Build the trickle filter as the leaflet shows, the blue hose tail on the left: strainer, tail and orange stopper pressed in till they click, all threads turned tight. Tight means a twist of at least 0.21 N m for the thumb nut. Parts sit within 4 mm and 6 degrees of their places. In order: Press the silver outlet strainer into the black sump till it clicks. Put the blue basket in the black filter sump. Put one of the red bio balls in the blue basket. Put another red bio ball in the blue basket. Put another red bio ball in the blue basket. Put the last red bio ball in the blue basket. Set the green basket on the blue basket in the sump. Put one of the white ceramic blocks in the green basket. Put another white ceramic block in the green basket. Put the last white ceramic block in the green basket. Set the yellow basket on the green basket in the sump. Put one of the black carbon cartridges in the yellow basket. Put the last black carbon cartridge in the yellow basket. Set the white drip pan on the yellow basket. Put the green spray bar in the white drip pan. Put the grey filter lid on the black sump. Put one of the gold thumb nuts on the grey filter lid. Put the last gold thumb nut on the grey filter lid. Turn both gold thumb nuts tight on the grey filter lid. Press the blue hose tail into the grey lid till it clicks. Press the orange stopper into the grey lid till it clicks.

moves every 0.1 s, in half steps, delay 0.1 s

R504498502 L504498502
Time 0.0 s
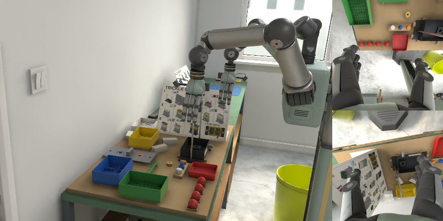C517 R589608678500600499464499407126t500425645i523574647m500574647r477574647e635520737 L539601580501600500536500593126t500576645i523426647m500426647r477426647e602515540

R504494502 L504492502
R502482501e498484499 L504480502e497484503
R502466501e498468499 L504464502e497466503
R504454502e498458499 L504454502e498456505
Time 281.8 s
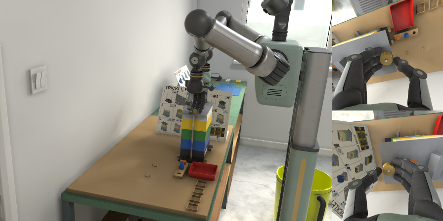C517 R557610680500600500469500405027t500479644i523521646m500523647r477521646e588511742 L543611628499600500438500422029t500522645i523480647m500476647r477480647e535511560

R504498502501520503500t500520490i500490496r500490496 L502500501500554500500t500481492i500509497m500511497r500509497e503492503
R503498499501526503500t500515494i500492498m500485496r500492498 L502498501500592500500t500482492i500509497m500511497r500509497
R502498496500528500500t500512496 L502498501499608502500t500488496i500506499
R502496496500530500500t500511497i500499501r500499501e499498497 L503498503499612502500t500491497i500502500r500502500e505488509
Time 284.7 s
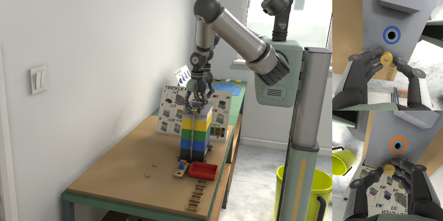C517 R558610680500600499402500478026t500481644i523517646m500525648r477517646e589514744 L544611629500600500599500490027t500521645i523483646m500476647r477482646e542499565

R494496504500400500500t500498500i500502500m500501499r500502500e501486492 L498496505500396500500t500502500i500498500m500498500r500498500e493508501
R495496498500398500500t500497500i500504500m500503500r500504500 L497496503502396501500t500504500i500496500m500496500r500496500
R497498497500398500500t500493500i500508500m500505499r500507500 L498498499502394501500t500506500i500492500m500495500r500493500e492514494
R498498495502398501500t500493500i500507500r500507500 L497500497501394498500t500506500m500497500
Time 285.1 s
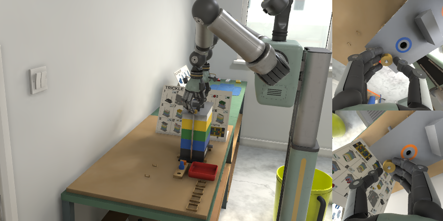C517 R556610681500600499443499418030t500479644i523520646m500526648r477520646e589512743 L543610630500600501579500562032t500523645i523480646m500474647r477480646e541501565

R498498495502398501500m500501499e496484485 L497498497501396498500m500500499r500495500
R499498493500398500500m500499500 L497498497500396500500
R499498493501396498500i500501501m500498500 L500500496500394500500m500502500e495510496
R501498494500398500500m500498500e499488487 L502500496500396500500m500501500
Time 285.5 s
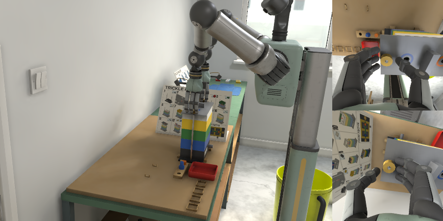C517 R555610680500600500516500401038t500473644i523526646m500528647r477526646e588509740 L542610630500600500511500599037t500528645i523474647m500473646r477474647e539503563

R503498493500398500500 L501498494500394500500
R505498493500398500500 L502498495500392500500
R505500493500398500500e501488487 L502500495501394498500e494512493
R505498493500398500500e502484486 L502498495500396500500
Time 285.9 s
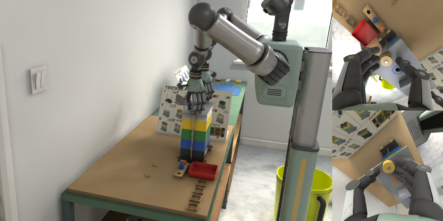C517 R555610679500600500580500440037t500473644i523527647m500527647r477526646e589506738 L542610629500600500437500577037t500528645i523474647m500473647r477474647e538506561

R509498495500396500500e503486488 L505498493500394500500
R508498497500396500500e503488493 L508498497500394500500
R508498497500398500500 L508500497500394500500
R509500500500398500500 L508500497500394500500
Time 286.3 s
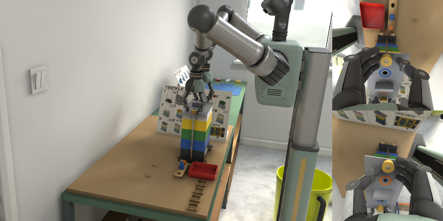C517 R556610678499600500600501504037t500473644i523527647m500527647r477526646e590503736 L543610628499600500402499519037t500528645i523474647m500473647r477474647e538507560

R509500500500396500500e506488492 L505498498501394498500e495512496
R508498501500398500500e507484490 L507498499501394498500
R508498501500398500500e507486494 L509498500500396500500
R508498501500398500500e504490495 L508500501500396500500
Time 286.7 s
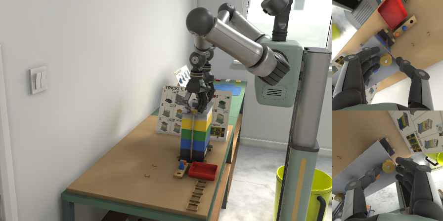C517 R558610678500600500561500579037t500473644i523527647m500527647r477526646e591500735 L544610627500600500424500435037t500528645i523474647m500473647r477474647e536510560

R507498505500398500500e506490496 L507500503500394500500
R505500504500402500500e506492496 L505498502500400500500
R505502504500440500500 L504502502500438500500
R504502502500478500500
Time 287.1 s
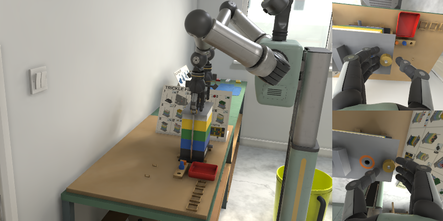C517 R558610678499600500501500600037t500473644i523527647m500527647r477526646e593498734 L544610628500600500480500402037t500528645i523474647m500473647r477474647e535511560

hold
L503500499
hold
hold
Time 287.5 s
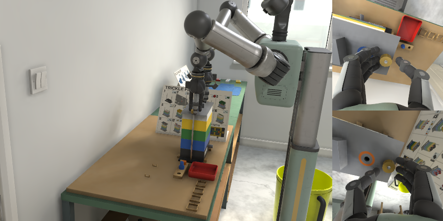C517 R559610679500600500491500600037t500473644i523527647m500527647r477526646e593498734 L545611628500600500490500400037t500528645i523474647m500473647r477474647e535512560

hold
hold
L502498501
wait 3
R500500500t500502501i500496500m500496500r500498501 Lt500497500i500503500m500504500r500503500
Rt500506501i500492500m500493500r500494501 L503498499501500498500t500493500i500507500m500507500r500507500
Rt500509501i500489500m500490500r500491501 Lt500490500i500510500m500510500r500510500
Rt500511500i500492500r500489500 Lt500489500i500511500m500500499r500511500
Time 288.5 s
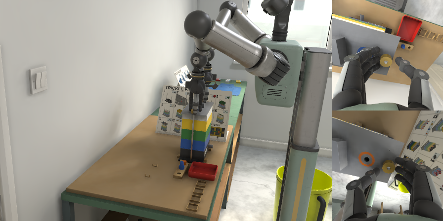C517 R558610679500600500491500600033t500474645i523524647m500524647r477524647e592498734 L545611628500600500490500401033t500526645i523476647m500475647r477476647e535512560

R502500496501506503500t500506500i500494500m500501500r500494500 L501500498500506500500t500493497i500502499m500505498r500502499
R502500496499516502500t500506499i500495499m500502499r500495499 L502500496500514500500t500483492i500506497m500512496r500506497
R500500496500542500500t500514494i500493497m500489496r500493497 L501500498502530501500t500472483i500511494m500520493r500512494
R500500496500568500500t500525487i500486494m500479493r500487494 L501498498500544500500t500471482i500514494m500523492r500514494
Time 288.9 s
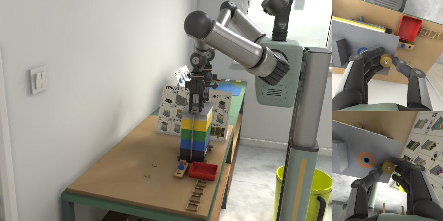C517 R558610679499600500501500600024t500482645i523515647m500524647r477515647e592499734 L544611628501600500482500402023t500517643i523485645m500476647r477485645e535512559

R499498497500580500500t500525486i500486494m500479493e491508500 L498496499499552502500t500469481i500514494m500528490r500516493e503490503
R497498497499584502500t500521489i500488495m500481494r500493497 L499496502499554502500t500471483i500509497r500516494
R498498499499586502500t500522489i500487495m500479493 L501496503499556502500m500529490
R498496499499584502500 L501496503500556500500i500501500
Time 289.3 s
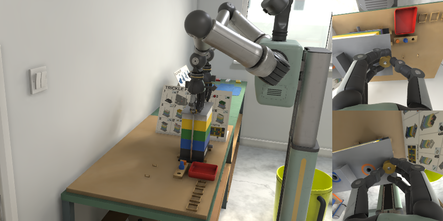C517 R558611678499600500550500586020t500485644i523514646m500523647r477504642e590500734 L544611627500600500451500413020t500514642i523499639m500477646r477486644e535511559

R497496501497584501500e498508504 L499496502500556500500
R497496501497584501500 L501496503499554502500e504490506
R497496501500586500500t500521489 L501496503499554502500
R499496502500584500500 L501496503499556502500
